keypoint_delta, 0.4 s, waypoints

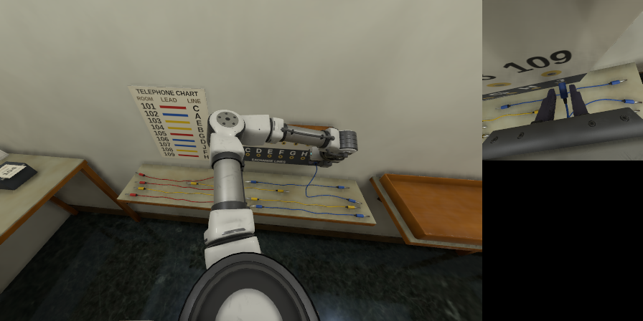R 325 505 490, 6 87 49, 100 -1 -9, 27. Base. Camera 687, 0 71 70, 100 0 0

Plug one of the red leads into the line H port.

R500485492499500500499500500 B500500500
